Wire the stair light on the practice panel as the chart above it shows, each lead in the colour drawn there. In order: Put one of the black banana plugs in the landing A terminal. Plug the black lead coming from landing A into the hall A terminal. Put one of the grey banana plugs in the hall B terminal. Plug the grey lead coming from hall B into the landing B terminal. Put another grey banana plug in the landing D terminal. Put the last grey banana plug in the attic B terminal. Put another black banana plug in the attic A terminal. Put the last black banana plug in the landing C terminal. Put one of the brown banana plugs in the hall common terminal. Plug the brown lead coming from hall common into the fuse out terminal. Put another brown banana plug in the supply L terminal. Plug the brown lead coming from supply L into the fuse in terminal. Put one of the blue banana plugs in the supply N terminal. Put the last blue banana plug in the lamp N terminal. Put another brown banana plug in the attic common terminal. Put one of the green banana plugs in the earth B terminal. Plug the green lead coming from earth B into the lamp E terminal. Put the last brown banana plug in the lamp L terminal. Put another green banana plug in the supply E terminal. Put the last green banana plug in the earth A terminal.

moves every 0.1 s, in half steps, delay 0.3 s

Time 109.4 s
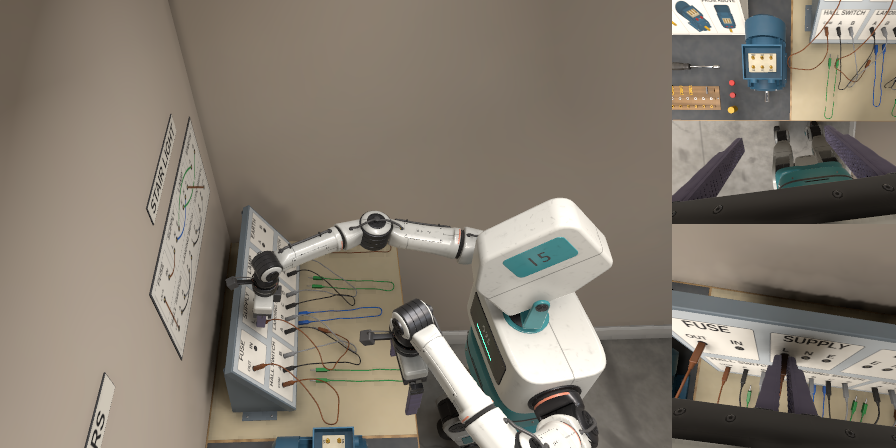C550 R440854460483598499496500600010e519794494 L532803392500600500482500598128e574750331

R502498500
R508486500
R518470501e507478522
R536456507e513466544
R556450516500500500476
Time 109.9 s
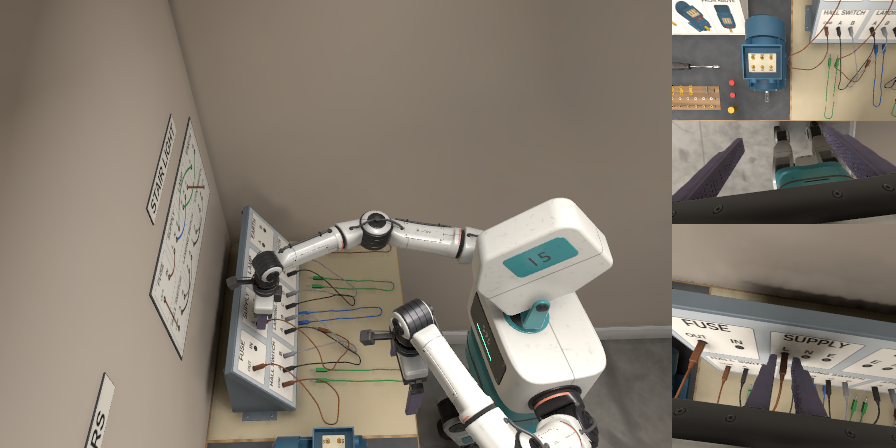C550 R441854460483599500496500600024e519793495 L532803392500600500482500598128e574750331

R577460530
R591476541500502500500
R597494549500502504500
R599508551500500506500
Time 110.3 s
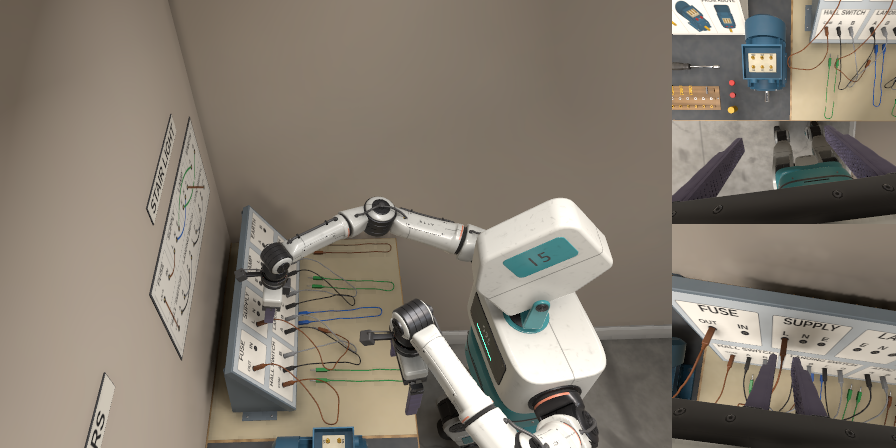C550 R448845462482598500496500600024e522788504 L532803392500600500482500598128e574750331

R599516549498500506500e567512598
R597518547498500508500e573514590
R593530545500500512500e576522582
R585546542500500514500
